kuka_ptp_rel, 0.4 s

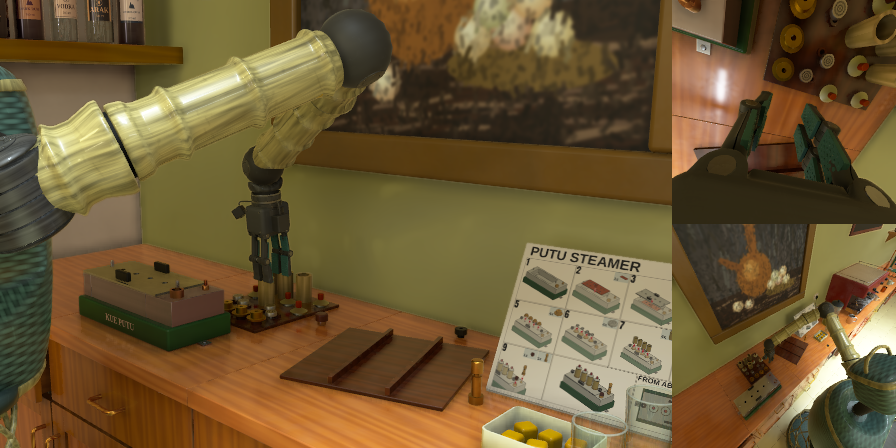R joints 116 24 55 108 -79 -60 -16, 703 -4 139, 10 1 -100, 99 2 10, 41. Torso joints 727. Base. Camera -324 -1175 536, 71 68 -19, 69 -72 1

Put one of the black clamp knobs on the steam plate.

PTP_REL {A1 -1.38, A2 5.26, A3 -2.40, A4 -5.15, A5 -0.96, A6 0.78, A7 -9.65}
SET_torso({t1 1.0})
